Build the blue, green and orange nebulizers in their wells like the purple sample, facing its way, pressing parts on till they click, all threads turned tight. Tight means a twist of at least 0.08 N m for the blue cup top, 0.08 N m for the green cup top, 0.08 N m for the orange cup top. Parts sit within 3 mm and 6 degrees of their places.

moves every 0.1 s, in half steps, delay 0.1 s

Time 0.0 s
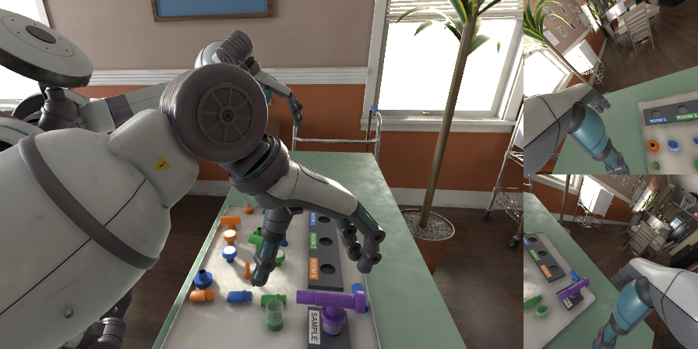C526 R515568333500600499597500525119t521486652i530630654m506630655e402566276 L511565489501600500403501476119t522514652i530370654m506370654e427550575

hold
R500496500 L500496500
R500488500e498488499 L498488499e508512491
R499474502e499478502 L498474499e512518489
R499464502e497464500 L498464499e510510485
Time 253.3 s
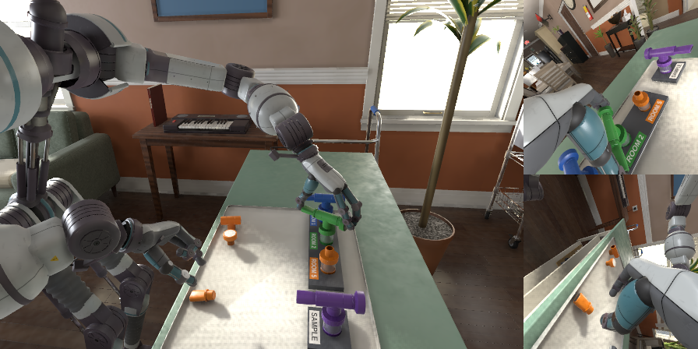C526 R459620388563577490515500599025t521527653i522589655m509554592e329582306 L542615433503600497420505560119t521525645i530366652m506368653e477542557

L498508499502460501500t500499500i499506501
L498506499503462503500i499506501
L498508499503466503500i499505501
L498506499502470501500
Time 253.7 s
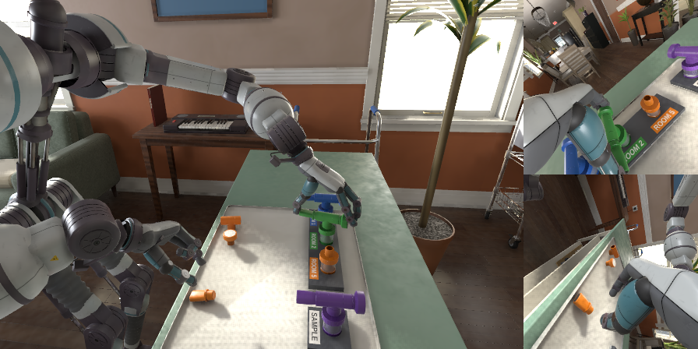C526 R459620388563577490515500599025t521527653i522589655m509554592e329582306 L542615432504600497407505536119t522525645i530366652m506368653e478546553

L498506499502478501500
L497506500502486501500i500505501
L499506502i500505501
Lt499498501
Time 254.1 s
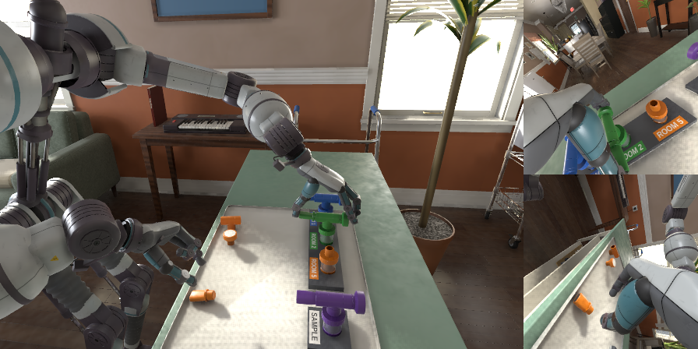C526 R459620388563577490515500599025t521527653i522589655m509554592e329582306 L542615432504600498402505521119t522525645i530366652m506368653e479548550

Li499505501
Li499505501
Li499505501
Li499505501
Li499505501
Lt500497501i499505501
Li499505501
Li499505501
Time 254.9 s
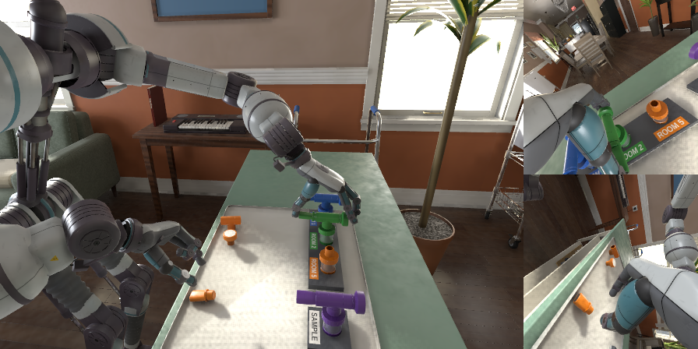C526 R459620388563577490515500599025t521527653i522589655m509554592e329582306 L542615432504600498402505520119t521526645i530367652m506368653e479548549

Li499505501
L500500500500500500500i499505501
Li499505501
Li499504501
Lt500492503i500504501m500505501
Lt500491504m500505502
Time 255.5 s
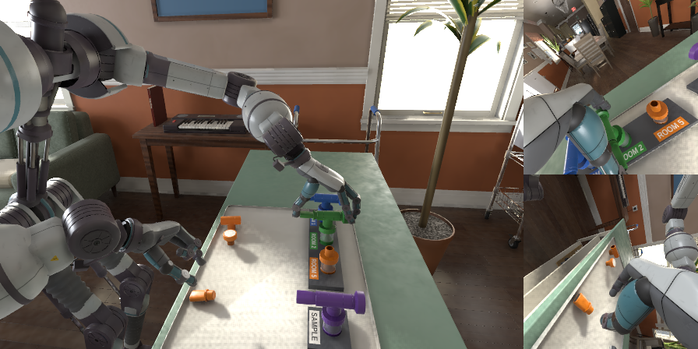C526 R459620388563577490515500599025t521527653i522589655m509554592e329582306 L542615432505600498402505520119t521524645i530375655m506368653e479548549

Lt500491504i500499500m500505502
Lt500494502i500498500
Lt499499500i500499500m500503500
Lt499503498m500501499
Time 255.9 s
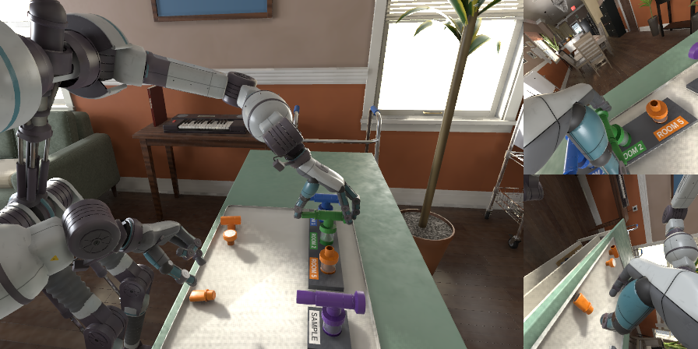C526 R459620388564577490515500599025t521527653i522589655m509554592e329582306 L542615432504600498402504520119t522519649i530378656m505367654e479548549

Li500499500
R500500500 Lt500502499m500500499
Lt498501499i500498499m500499499
Lt504504498i500497499m500497498
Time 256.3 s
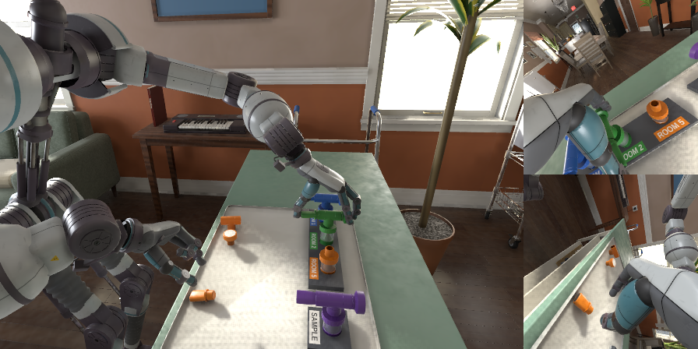C526 R459620388563577490515500599025t521527653i522589655m509554592e329582306 L543615432504600498402505520119t522523646i530378656m505367653e479548549

Lt502506497i500490496m500492495
Lt500506497i500485493m500492495
Lt495502498i500486493
Lt498500500i500490495
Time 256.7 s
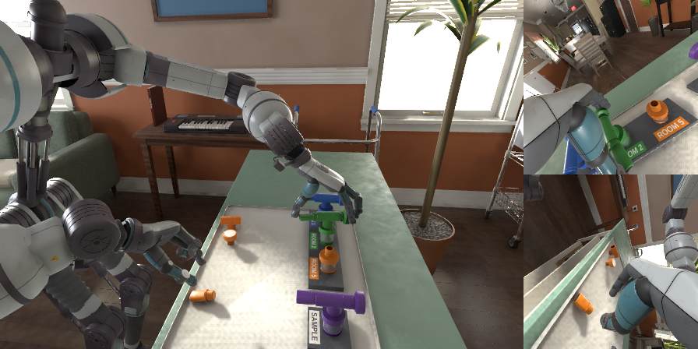C526 R459620388563577490515500599025t521527653i522589655m509554592e329582306 L542615432504600498402505520119t523528644i530368652m505360648e479548549

Lt500498501i500495497m501499500
Lt501498501
Lt502498501
Lt500499501
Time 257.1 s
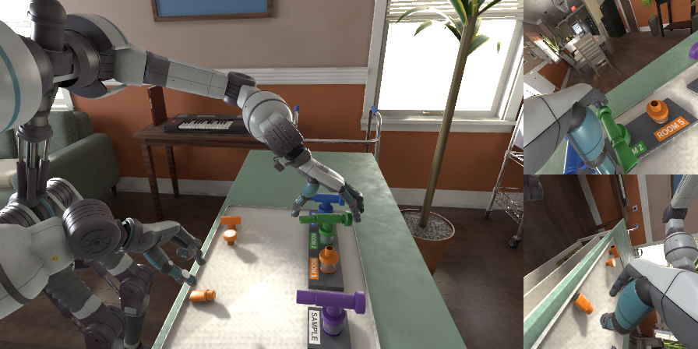C526 R459620388563577490515500599025t521527653i522589655m509554592e329582306 L542615432504600498402505520119t521527644i530359647m506358647e479548549

Li500502501m500502501
L500504500502498501500t499496502i500505503m500505503
L497506500502496501500t500493504i500508505m500508505
L496506499500492503500t500490506i500510506m500510506
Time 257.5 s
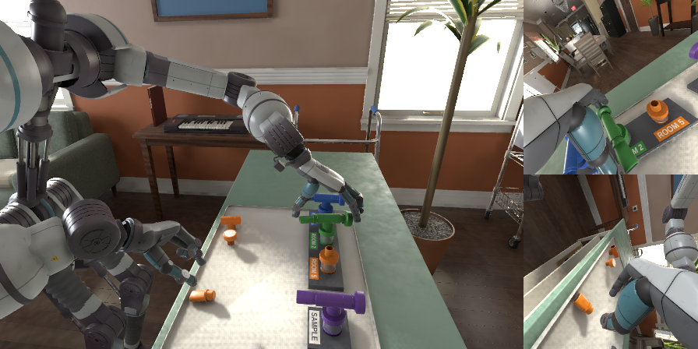C526 R459620388563577490515500599025t521527653i522589655m509554592e329582306 L543615432504600499402504520119t521525645i530360648m506360649e479548549

L497506500500488503500t500502499i500499499m500511504
L500506500502486501500t500497500i499504501m500500499
L497508500502488501500t500485503i499512503m500503499
L498504499502492501500t501467507i499524507m500509501
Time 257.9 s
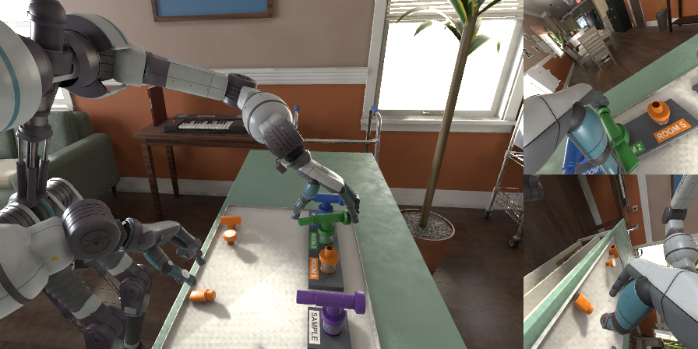C526 R459620388563577490515500599025t521527653i522589655m509554592e329582306 L542616432503600499401503512119t521524647i530363650m506368653e479550547

Lt502457506i499531507m500516502
L500500500500498500500t501463503i500526505m500516503
Lt501472502i500520502m500514501
Lt499523499i501486497m500501500
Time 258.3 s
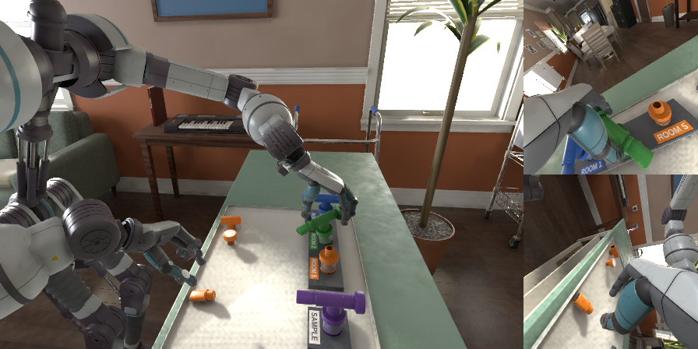C526 R459620388563577490515500599025t521527653i522589655m509554592e329582306 L542616432503600500400503508074t522482654i529394658m506381654e480550546

Lt499532499i501478496m500492499
Lt499531498i500478497m500489500
Lm500493500
Li500497500
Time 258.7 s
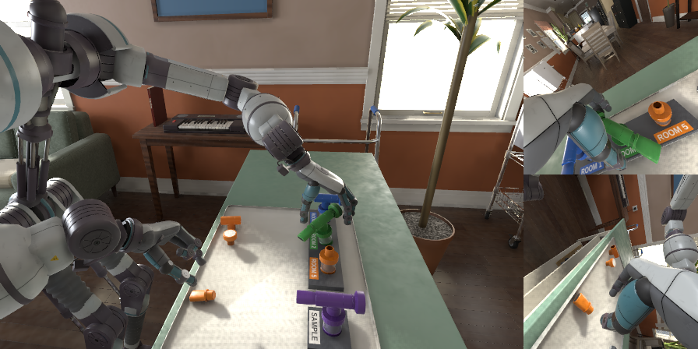C526 R459620388563577490515500599025t521527653i522589655m509554592e329582306 L542616432503600500400503508105t521504654i530379655m506379654e480550546

hold
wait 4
L500500500500502500500
L500500500500506500500
L502500501500512500500
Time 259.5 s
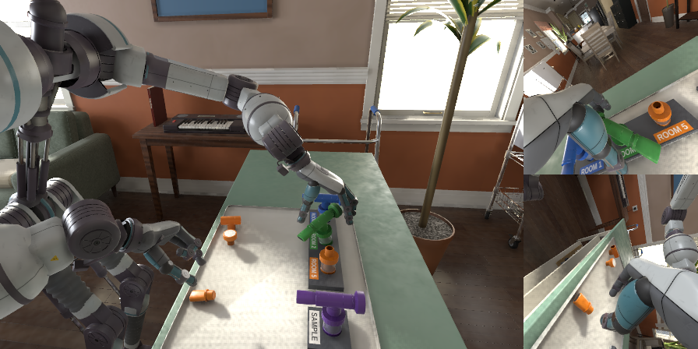C526 R459620388563577490515500599025t521527653i522589655m509554592e329582306 L542616432503600500400503509112t521508654i530376655m506376655e480550546

L502500501500516500500
L502498501500514500500
L500498503500510500500
L502500501
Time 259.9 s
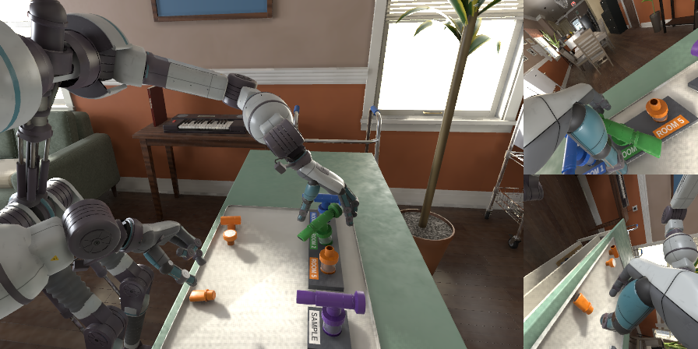C526 R459620388563577490515500599025t521527653i522589655m509554592e329582306 L542616432503600500402503519112t521508654i530376655m506376655e479550548

hold
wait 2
Lt501504499i500496499m500496500
Lt501508498i500493498m500492499
Lt500511496i500490496m500490497
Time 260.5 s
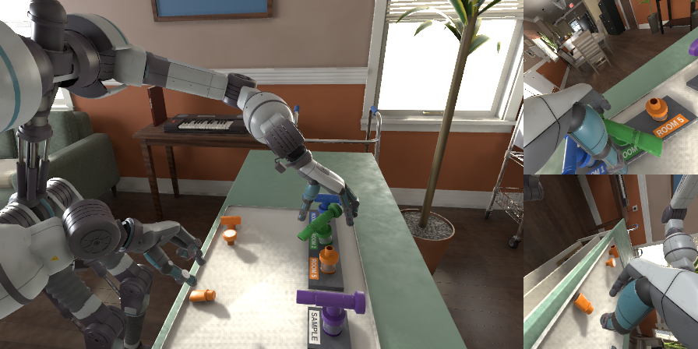C526 R459620388563577490515500599025t521527653i522589655m509554592e329582306 L542616432503600500402503520113t521509653i530375655m506375655e479549549

Lt500512494i500490494m500489495
Lt500512493i500489493m500489494
Lt501511493i500489493m500489493
Lt499511493i500489492m500489492
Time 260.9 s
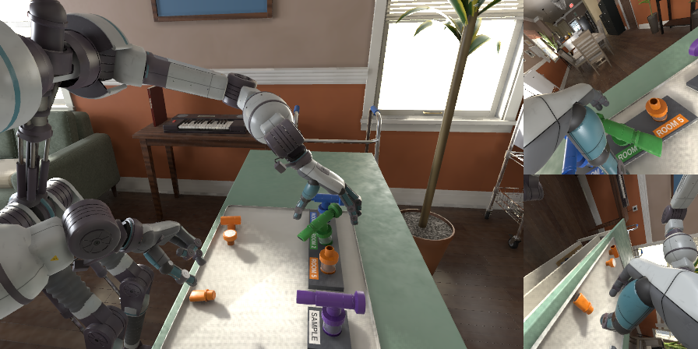C526 R459620388563577490515500599025t521527653i522589655m509554592e329582306 L542616432503600500402503520119t522522647i530363649m506361650e479549549

hold
Lt499504497
Li500498499
hold
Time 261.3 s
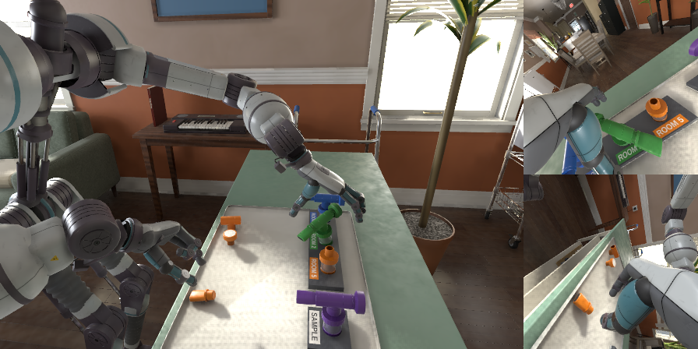C526 R459620388563577490515500599025t521527653i522589655m509554592e329582306 L542616432503600500402503520119t521531641i530351641m505351642e479549549

hold
L498492499503504500500e504486501
L495484496506512499500
L493466492508522499500
L488460490513532497500
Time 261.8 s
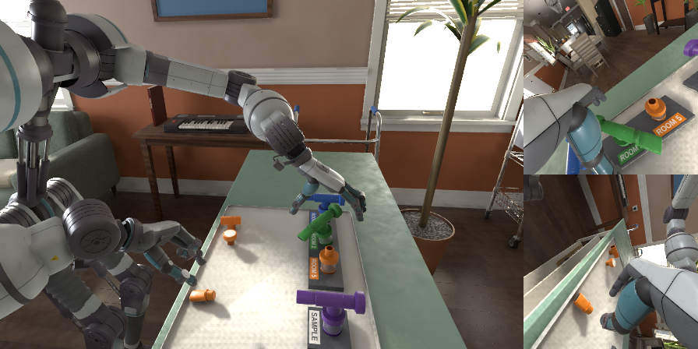C526 R459620388563577490515500599025t521527653i522589655m509554592e329582306 L542614432503600502403502526119t521531641i530351641m505351642e480547549

L487458487517544495500
L483470486519552492500e509456505
L484480485516554490500e508458506
L483486486514552489500
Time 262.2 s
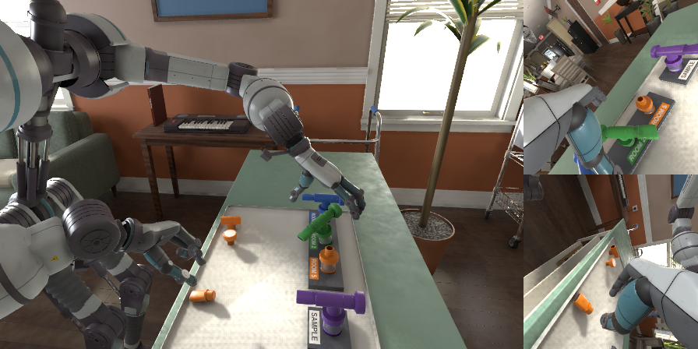C526 R459620388564577490515500599025t521527653i522589655m509554592e329582306 L539606430511599512417502556119t521531641i530351641m505351642e481539549

L485494490513546490500
L488492493510540490500
L491496495506528492500
L495498496504516495500
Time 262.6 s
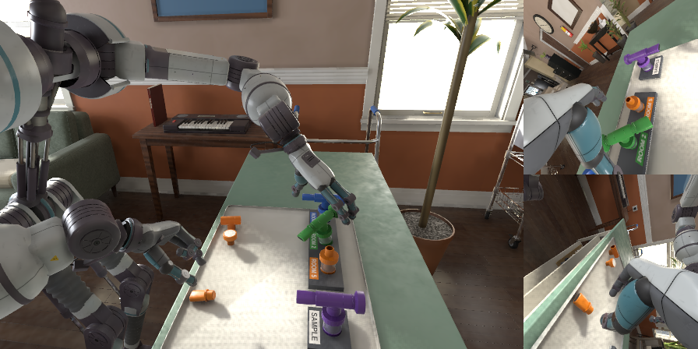C526 R459620388563577490515500599025t521527653i522589655m509554592e329582306 L536605428523596516439501579119t521531641i530351641m505351642e482534551

L497500497501508498500
hold
L500500500
hold
Lt500498501i500502502m500502502
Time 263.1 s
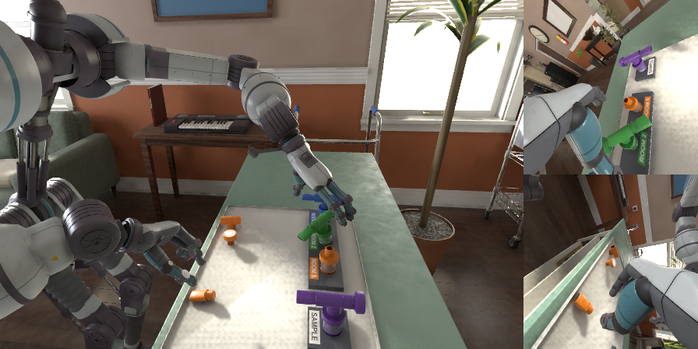C526 R459620388563577490515500599025t521527653i522589655m509554592e329582306 L536604427525595516443502582119t521531641i530351641m505351642e482533552

Lt500495503i500506504m500505504
Lt500491505i500509506m500509506
Lt500490507i500510507m500511507
Lt500493504i500511507m500511507
Li500511507m500511507
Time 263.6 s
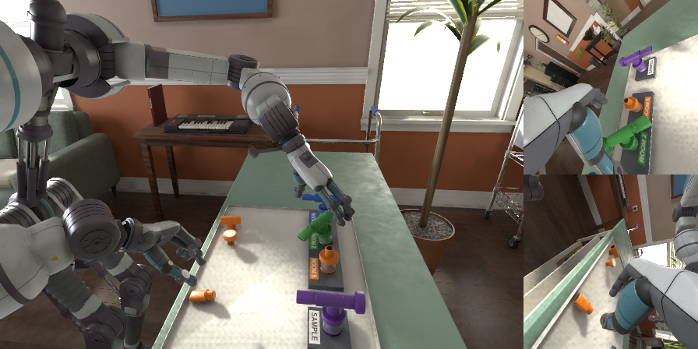C526 R459620388563577490515500599025t521527653i522589655m509554592e329582306 L536604427525595516443502582119t521523646i530359647m506359648e482533552

Lt500498501i500511505m500511504
Lt500496503i500511503m500511502
Lt500494503i500510501m500511500
Lt500491503i500508500m500511500
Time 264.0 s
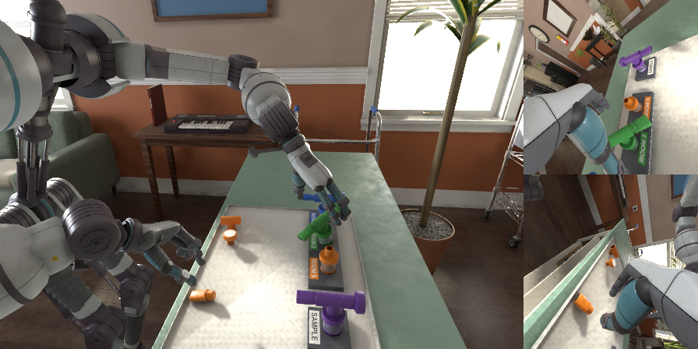C526 R459620388563577490515500599025t521527653i522589655m509554592e329582306 L536604427525595516443502582119t521519649i530374654m506373654e482533552

Lt500490502i500508500m500511500
Lt500491501i500509500m500511500
Lt500491501i500510500m500511500
Lt500491500i500511500m500511500
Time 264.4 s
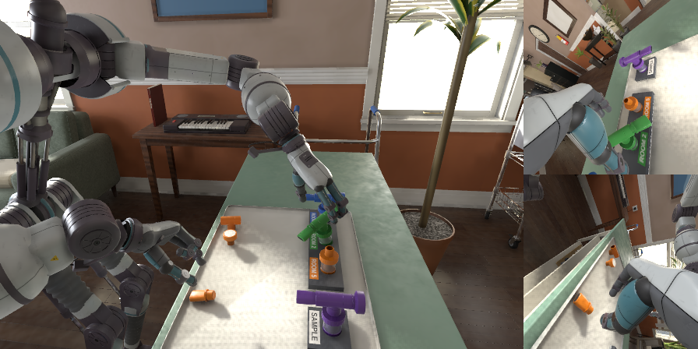C526 R459620388563577490515500599025t521527653i522589655m509554592e329582306 L536604427525595516443502582100t521507653i530385654m506387654e482533552

Lt500490500i500511500m500511500
Lt500489500i500511500m500511500
Lt500489500i500511500m500511500
Lt500489500i500511500m500505500
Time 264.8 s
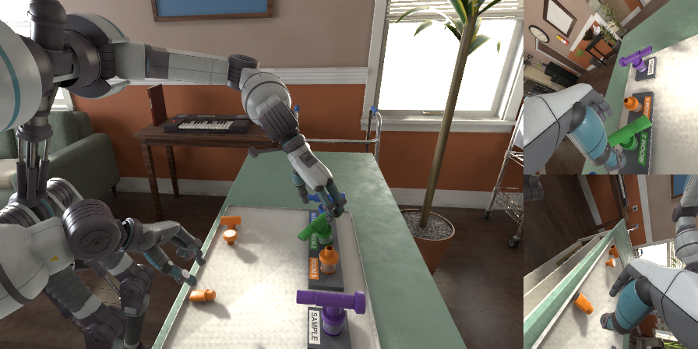C526 R459620388563577490515500599025t521527653i522589655m509554592e329582306 L536604427525595516443502582074t521495653i530399654m506402654e482533552

Lt500489500i500505500m500505500
Lt500489500i500504500m500503500
Lt500489500i500502500m500503500
Lt501492499i500507499m500503499
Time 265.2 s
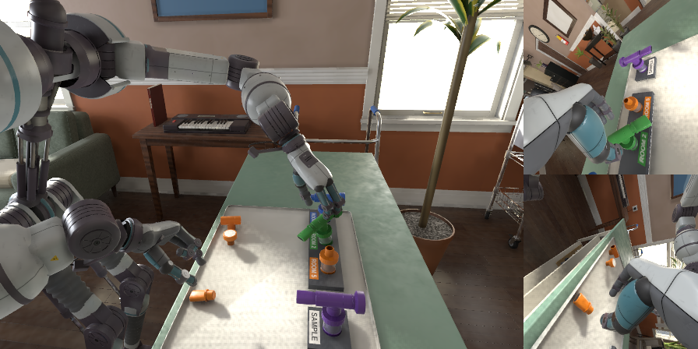C526 R459620388563577490515500599025t521527653i522589655m509554592e329582306 L536604427525595516443502582052t521481653i530409654m506409654e482533552

Lt500501500i500501500m500501500
Lt500500501
Lt500498500i500500501
Lt501482497i500510498m500505499
